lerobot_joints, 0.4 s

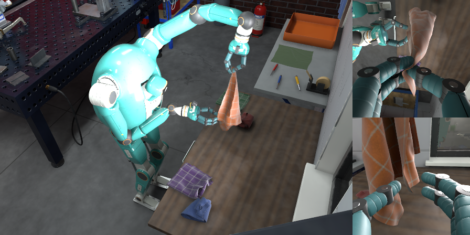R joints 9 -4 -43 113 -55 -45 135, 462 41 953, 98 17 -7, 17 -98 0, 28, tips 0 -23 146, 12 22 147, -12 22 147. L joints 133 35 -112 44 -32 100 32, 521 78 1244, -11 -17 -98, 99 -1 -11, 0, tips 0 2 142, 12 -4 144, -12 -7 146. Torso joints 486. Base. Camera 800 -1060 2078, -33 63 -70, 91 42 -4
{"right_j1.pos": 9.1, "right_j2.pos": -4.3, "right_j3.pos": -42.8, "right_j4.pos": 112.6, "right_j5.pos": -54.9, "right_j6.pos": -45.4, "right_j7.pos": 135.2, "right_grip.pos": 23, "right_thumb_x.pos": 0.0, "right_thumb_y.pos": -23.3, "right_thumb_z.pos": 145.7, "right_index_x.pos": 11.5, "right_index_y.pos": 22.1, "right_index_z.pos": 146.8, "right_middle_x.pos": -11.5, "right_middle_y.pos": 22.2, "right_middle_z.pos": 146.5, "left_j1.pos": 132.8, "left_j2.pos": 35.4, "left_j3.pos": -112.0, "left_j4.pos": 43.8, "left_j5.pos": -32.1, "left_j6.pos": 100.5, "left_j7.pos": 31.8, "left_grip.pos": 0, "left_thumb_x.pos": 0.0, "left_thumb_y.pos": 1.8, "left_thumb_z.pos": 142.0, "left_index_x.pos": 11.5, "left_index_y.pos": -3.8, "left_index_z.pos": 144.2, "left_middle_x.pos": -11.5, "left_middle_y.pos": -6.7, "left_middle_z.pos": 146.0, "t1.pos": 486.3, "forward.pos": 0.0, "left.pos": 0.0, "turn_left.pos": 0.0}

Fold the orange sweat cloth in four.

{"right_j1.pos": 13.2, "right_j2.pos": -4.3, "right_j3.pos": -41.8, "right_j4.pos": 109.2, "right_j5.pos": -54.1, "right_j6.pos": -46.1, "right_j7.pos": 137.0, "right_grip.pos": 23, "right_thumb_x.pos": 0.0, "right_thumb_y.pos": -23.3, "right_thumb_z.pos": 145.8, "right_index_x.pos": 11.5, "right_index_y.pos": 22.3, "right_index_z.pos": 146.8, "right_middle_x.pos": -11.5, "right_middle_y.pos": 22.1, "right_middle_z.pos": 146.6, "left_j1.pos": 133.1, "left_j2.pos": 35.5, "left_j3.pos": -112.0, "left_j4.pos": 44.0, "left_j5.pos": -32.1, "left_j6.pos": 100.5, "left_j7.pos": 31.8, "left_grip.pos": 0, "left_thumb_x.pos": 0.0, "left_thumb_y.pos": -13.6, "left_thumb_z.pos": 132.3, "left_index_x.pos": 11.5, "left_index_y.pos": 8.1, "left_index_z.pos": 138.4, "left_middle_x.pos": -11.5, "left_middle_y.pos": 9.7, "left_middle_z.pos": 137.6, "t1.pos": 485.7, "forward.pos": 0.0, "left.pos": 0.0, "turn_left.pos": 0.0}
